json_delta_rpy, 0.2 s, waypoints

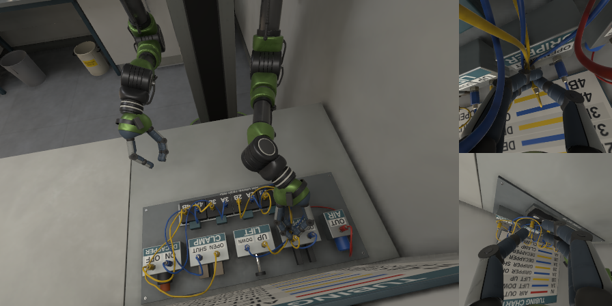R 482 -218 145, 65 25 -72, -58 78 -26, 21, tips 0 -20 146, 12 18 147, -12 19 147. L 744 139 87, 74 0 -68, 29 90 32, 0, tips 0 5 143, 12 2 143, -12 -12 147. Base. Camera 813 -20 707, -48 4 -87, 17 98 -5

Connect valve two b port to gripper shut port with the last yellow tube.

{"right": {"position": {"x": 1.1, "y": 0.0, "z": -0.4}, "thumb": {"thumb_x": 0.0, "thumb_y": 0.1, "thumb_z": 0.0}, "index": {"index_x": 0.0, "index_y": 0.1, "index_z": 0.2}, "middle": {"middle_x": 0.0, "middle_y": -0.3, "middle_z": -0.1}}, "left": {"position": {"x": 1.5, "y": 0.2, "z": 0.7}, "rotation": {"roll": 0.1, "pitch": 2.0, "yaw": 0.5}, "thumb": {"thumb_x": 0.0, "thumb_y": 0.0, "thumb_z": -0.3}, "index": {"index_x": 0.0, "index_y": 0.6, "index_z": -1.0}, "middle": {"middle_x": 0.0, "middle_y": -0.9, "middle_z": -0.2}}, "base": {"forward": 0.1, "left": 0.0, "turn_left": 0.0}}
